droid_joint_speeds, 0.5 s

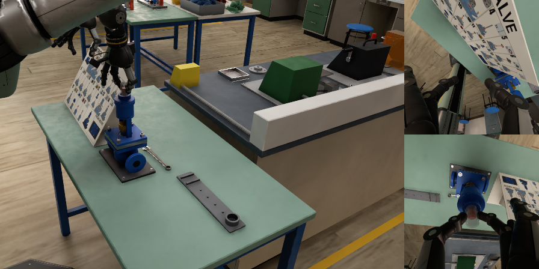R joints 115 15 -108 120 -67 6 90, 438 -4 289, 15 7 -99, -25 97 3, 16, tips 0 -17 144, 23 78 145, 0 17 146, -23 78 145. L joints 131 61 -130 117 -77 30 -83, 414 310 312, -18 -18 -97, 71 -71 0, 50, tips 0 34 145, 23 -103 129, 0 -33 147, -23 -103 129. Torso joints 791. Base. Camera -9 -1040 778, 51 70 -50, 83 -56 7

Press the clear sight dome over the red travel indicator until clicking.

[0.00, 0.00, 0.00, 0.00, 0.00, 0.00, 0.00, 0.78, 0.000, -0.058, 0.023, 0.000, 0.000, 0.000, 0.000, 0.083, 0.044, 0.000, 0.000, 0.000, 0.00, 0.00, 0.00, 0.00, 0.00, 0.00, 0.00, 0.61, 0.000, 0.000, 0.000, 0.000, 0.000, 0.000, 0.000, 0.000, 0.000, 0.000, 0.000, 0.000, 0.000, 0.000, 0.000, 0.000]
